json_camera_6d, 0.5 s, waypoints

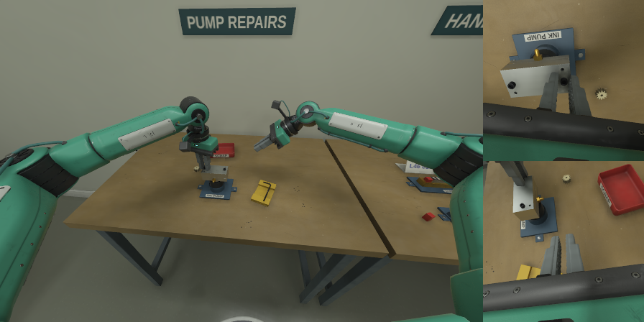R 63 -54 621, -75 47 46, 10 -62 78, 8. L -136 19 599, 1 79 62, -93 -22 30, 15. Camera 1325, 0 -79 -62
{"right": {"position": [0.063, -0.054, 0.621], "rotation": [-0.652, -0.632, -0.419, 0.097, -0.617, 0.781], "gripper": 0.008}, "left": {"position": [-0.136, 0.019, 0.599], "rotation": [-0.371, 0.575, -0.729, -0.929, -0.223, 0.296], "gripper": 0.015}}

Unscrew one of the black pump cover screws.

{"right": {"position": [0.063, -0.053, 0.621], "rotation": [-0.652, -0.632, -0.419, 0.097, -0.617, 0.781], "gripper": 0.009}, "left": {"position": [-0.137, 0.019, 0.599], "rotation": [0.486, 0.540, -0.687, -0.874, 0.306, -0.377], "gripper": 0.000}}
